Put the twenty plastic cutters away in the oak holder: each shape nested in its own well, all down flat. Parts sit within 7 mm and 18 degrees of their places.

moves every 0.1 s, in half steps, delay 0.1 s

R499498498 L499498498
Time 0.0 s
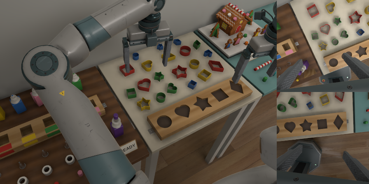C551 R603658396500600500597500524128e685604380 L509656407500600500597500524128e448603349

B500499504
B500497516
B500495532
B500493546
B500491557
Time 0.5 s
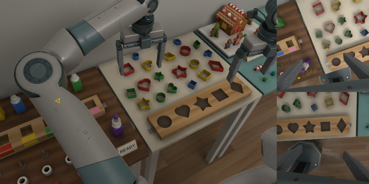C551 R596658399500600500595500531128e681604386 L501656403500600500595500531128e446603343

R498498496 B500490565
B500489569
B500489570
B500489567
B500490560
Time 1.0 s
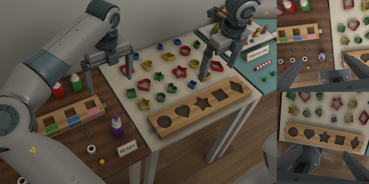C551 R569658402500600500585500553128e655604410 L476656383500600500585500553128e437603312

B500492550
B500495537
B500497522
hold
hold
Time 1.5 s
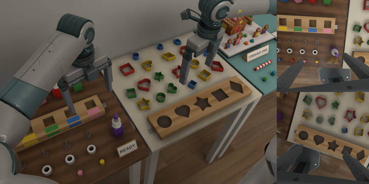C551 R553658401500600500576500565128e634604423 L463656368500600500576500565128e435603290

hold
hold
hold
R505512511500498500460 L494498492
R512528527500496500460 L488498488
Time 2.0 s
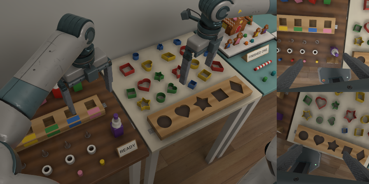C551 R553658401500600500576500565127e634604423 L464656369500600500576500565128e435603290

R523552551500492500460 L483498481
R529568568500490500460 L479498479
R533580579500486500469e544562511 L476498476
R533582584502484499500e541560508 L473498475
R532584582503484501500e539556504 L471500474
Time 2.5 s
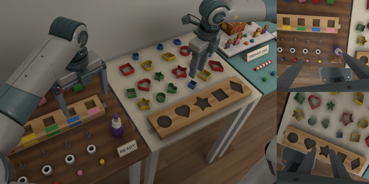C551 R558671415500600499571501570042e641614426 L459656365500600500576500565128e433604286

R532586580503484501500 L470500472
R531592574503484501500 L470498472
R528598566503484501500 L470498472
R523602551502486499500 L473498475
R515602537502488499500e511542504 L476498476
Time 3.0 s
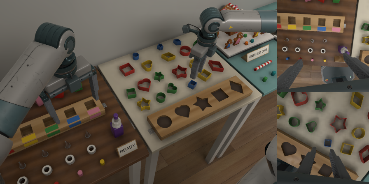C551 R565692432500600499562501579042e649626426 L453656359500600500576500565128e430606280

R507584521 L477498478
R504558509503496501500 L480498480
R500530500
R501510497
hold
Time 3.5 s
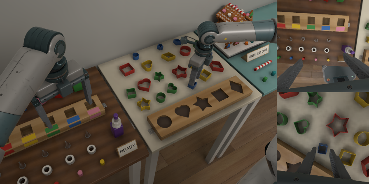C551 R566707436500600500558500581042e651633427 L449656356500600500576500565128e428607275

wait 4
R498496496 L500498496
L499498494
R500496496
R500496496
hold
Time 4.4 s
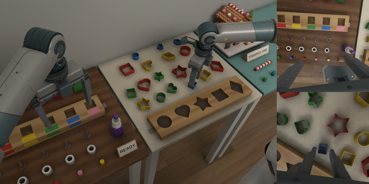C551 R566707436500600500558500581042e651633427 L449656355500600500576500565128e428607275

hold
hold
R497512499500504500500
R497524499500508500500 L501498497
R498530501500508500500
R500526500
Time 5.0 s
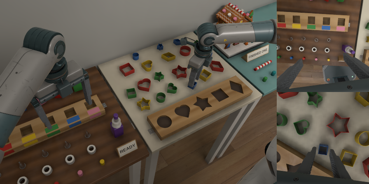C551 R566709436500600500560500580042e650634427 L449656355500600500576500565128e428607275

R501518497
R501510497500500500484
R499502498
R499498498
R499496498
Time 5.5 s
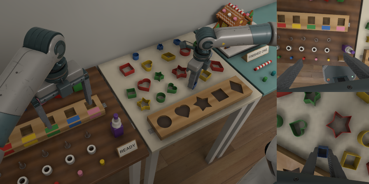C551 R566713436500600500561500579030e650636427 L449656355500600500576500565128e428607275

hold
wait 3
R501480497
R503460497500502500500
R516436486500508500500
R532424474500514500500e527472486
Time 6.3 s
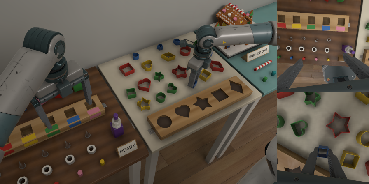C551 R566710436500600500562500579030e650635427 L449656355500600500576500565128e428607275

R554436460500524500500e551478477
R572456450500532500500
R583480445499536498500
R584494443497538499500
R582506443497536499500
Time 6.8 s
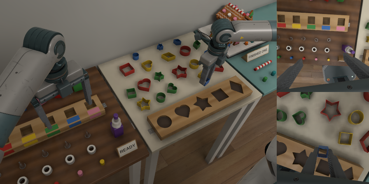C551 R578699428499600501575500566030e663632422 L449656355500600500576500565128e428607275

R578514445499532498500
R560522458499522498500
R536524473
R516518486
hold
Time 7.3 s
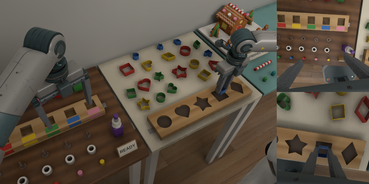C551 R593702418500600500587500549030e678638414 L449656355500600500576500565128e428607275

hold
hold
R499506498500502500500
R498514496
R498520496
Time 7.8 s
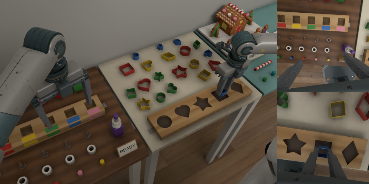C551 R593704418500600500588500548030e678638413 L449656355500600500576500565128e428607275

R498518496
R499512498501500502500
R499508498
hold
hold
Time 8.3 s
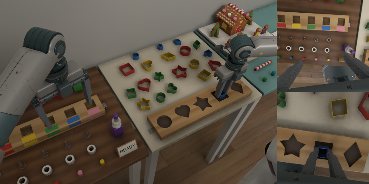C551 R593708417500600500588500548030e678639413 L449656355500600500576500565128e428607275

hold
R499498498500500500515
hold
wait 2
R501494497
R499478498
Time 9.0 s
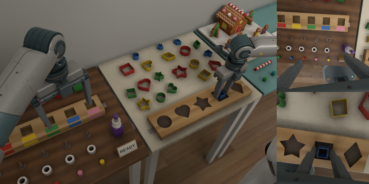C551 R593708418500600500588500548045e678640413 L449656355500600500576500565128e428607275

R491462504
R461458526503500501500e459472525
R430468549e429464543
R406480564505498502500
R398490570505496502500
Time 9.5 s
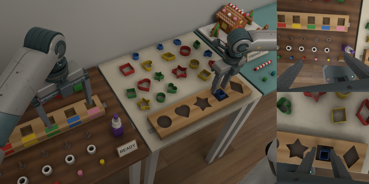C551 R588702422499600500588501548045e673636417 L449656355500600500576500565128e428607275

R396494571508496503500
R394496572508496503500e396480542
R394498572509496505500e400482536
R395498574509496505500e400488532
R395498574509496505500e400490527
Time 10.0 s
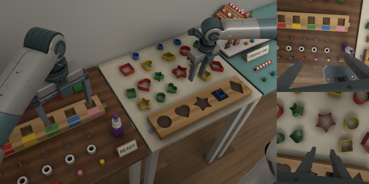C551 R564701438498600504586500550045e651631427 L449656355500600500576500565128e428607275

R395498574509494505500e399494524
R395498574510494507500e399496519
R395498574510496507500
R395498574510496507500
R395498574509496505500
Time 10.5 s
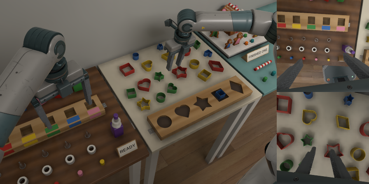C551 R541701454494599509585500553045e628629431 L449656355500600500576500565128e428607275

R395496574509496505500
R395498574509496505500
R398498575509496505500
R397502573509496505500
R400510571507496506500
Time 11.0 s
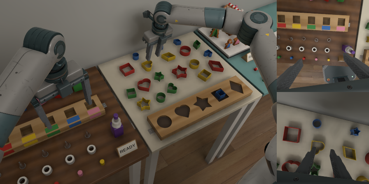C551 R517701471491599514583500556045e604631432 L449656355500600500576500565128e428607275

R409518565506496504500
R435526547
R462528528
R486520513
hold
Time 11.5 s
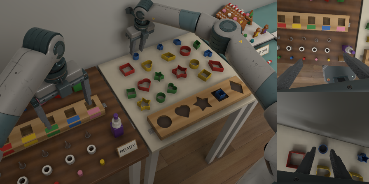C551 R499705483489598516582500558045e580636427 L448656355500600500576500565128e428607275

hold
hold
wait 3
R504498498
hold
hold
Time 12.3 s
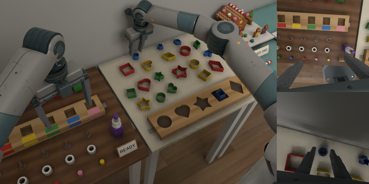C551 R499707484488598517582500558045e579637426 L448656355500600500576500565128e428607275

hold
R504512498
R504524498
R504530498
R504524498
R503516497
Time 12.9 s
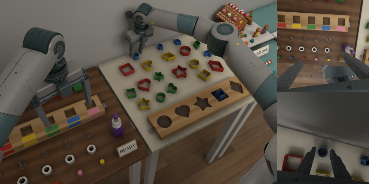C551 R499711484488598517582500558045e579639427 L448656355500600500576500565128e428607275

R503510497501500502485
R501502497
R501498497500500500500
hold
hold
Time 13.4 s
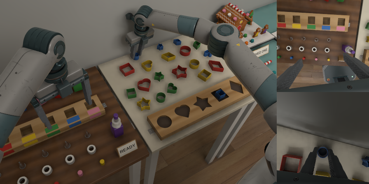C551 R499713484488598517582500558033e580640427 L449656355500600500576500565128e428607275

hold
R503478497
R504454494
R510428469500502500500e519454503
R518420437500504500500
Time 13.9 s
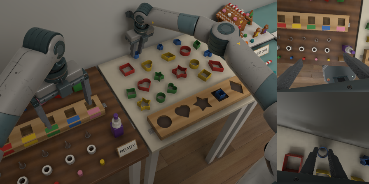C551 R499708483488598517582500558033e580639427 L448656355500600500576500565128e428607275

R527436404500508500500
R535462383500510500500
R539484373500512500500
R539494368498514501500
R539498366497514499500
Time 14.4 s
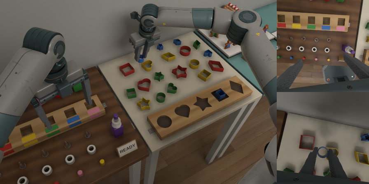C551 R506698461489598519585500552033e595628430 L449656355500600500576500565128e428607275

R540500366497514499500
R540500366497514499500e524482500
R539500366497516499500e517482499
R539498366497516499500e507478497
R539500366497516499500
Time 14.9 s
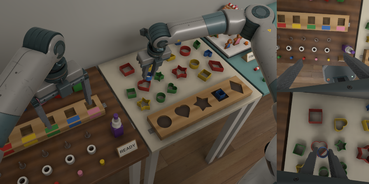C551 R514698432491598520591500542033e604623430 L449656355500600500576500565128e428607275

R539498366497514499500
R538500365497514499500
R538500365497514499500
R537502367497514499500e460482489
R536508370498512501500e450480485
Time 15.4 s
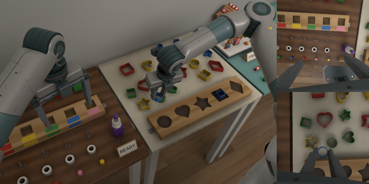C551 R523698403493598520595500532033e602619429 L448656355500600500576500565128e428607275

R534514380500510500500e444490488
R527522409e450504492
R516526442e463514497
R509522472
R503512488497500499500
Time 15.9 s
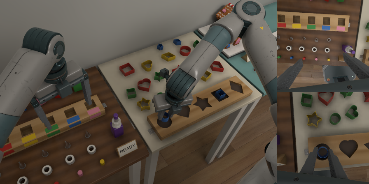C551 R529702383494598521596500527033e592617427 L448656355500600500576500565128e428607275

R503502497
hold
hold
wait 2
R500498500
hold
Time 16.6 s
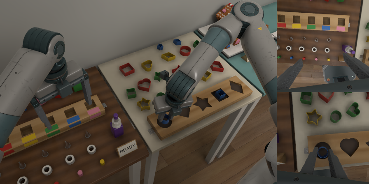C551 R529703382495598520596500527033e591618427 L448656355500600500576500565128e428607275

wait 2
R502506499
R502514499
R502520499
R500520500
R502516499
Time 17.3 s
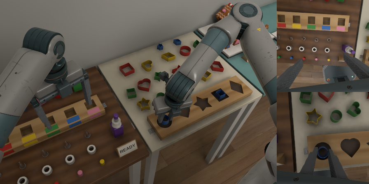C551 R529705383495598520596500527033e591620427 L448656355500600500576500565128e428607275

R502510499
hold
hold
R502500499498500501520
hold
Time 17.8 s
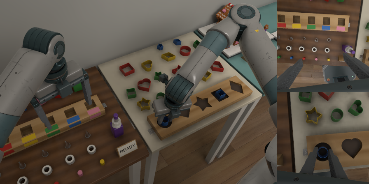C551 R529708383495598520596500527033e590621427 L448656355500600500576500565128e428607275

hold
hold
R499494498
R501480502
R500464511
R501462546495502498500
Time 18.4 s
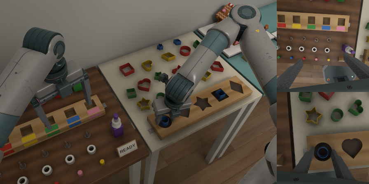C551 R529707383494598519596500527053e591621428 L448656355500600500576500565128e428607275

R500470583487504495500
R501486614480504494500e587518518
R500496623478504495500
R501510618479504496500
R501520605483504497500
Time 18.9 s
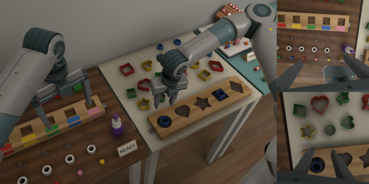C551 R528702401498600509597500525053e605622430 L449656355500600500576500565128e428607275

R501530576488504499500
R501532546495502498500
R500522520
R500510504
hold
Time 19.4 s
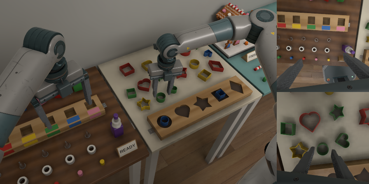C551 R528707417500600499597500522053e611629432 L449656355500600500576500565128e428607275

hold
hold
R501510497
R501522497
R501528497
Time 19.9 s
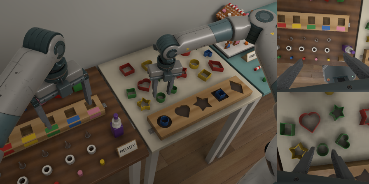C551 R528708417500600500597500522053e611629432 L449656355500600500576500565128e428607275

R502524499
R501518497
R502510499500500500485
hold
R502496499
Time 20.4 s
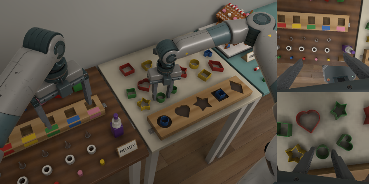C551 R528714416500600500597500522053e610632432 L449656355500600500576500565128e428607275

R501496497
hold
hold
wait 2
R502476499e499484498
R502454495e503472497
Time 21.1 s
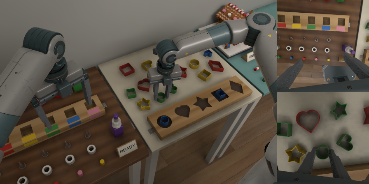C551 R528713416500600500597500522041e610632432 L448656355500600500576500565128e428607275

R502430471e495460494
R503422437e488460492
R502436403e476460491
R504462382e463468490
R504486371e452478491
